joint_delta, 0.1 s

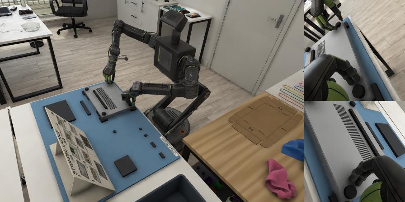R joints 111 51 -118 117 75 -42 37, 470 -146 58, -1 -1 -100, 81 59 -1, 36, tips 15 21 124, 24 72 125, 6 72 125, -10 39 64, -21 39 58. L joints 100 49 -106 96 125 -55 -53, 469 149 57, 0 0 -100, -5 100 0, 35, tips 16 -21 124, 24 -72 125, 7 -72 125, -10 -40 64, -21 -39 58. Torso joints 257. Base. Camera 983 1070 954, -46 -62 -64, -83 55 7

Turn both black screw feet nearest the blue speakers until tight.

R480510516444693539173499t500500500i500500500m500501500r500500502l500500500 L558526428580408617719500t500500500i500500500m500500500r500500501l500500501 B500500500
